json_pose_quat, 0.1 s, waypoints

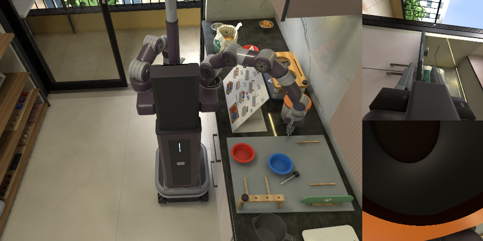R -202 -599 17, 0 0 -100, -43 -91 0, 5. L 464 -42 -13, 87 -49 0, -4 -7 100, 45. Base. Camera -1129 -33 1260, 64 1 -77, -3 -100 -4
{"right": {"position": [-0.202, -0.599, 0.017], "rotation": [0.002, 0.976, -0.218, 0.000], "gripper": 0.005}, "left": {"position": [0.464, -0.042, -0.013], "rotation": [0.596, 0.623, 0.334, 0.381], "gripper": 0.045}, "base": [0.000, 0.000, 0.000]}

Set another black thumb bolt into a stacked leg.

{"right": {"position": [-0.202, -0.598, 0.024], "rotation": [0.003, 0.976, -0.218, -0.001], "gripper": 0.000}, "left": {"rotation": [0.595, 0.625, 0.333, 0.381], "gripper": 0.036}}
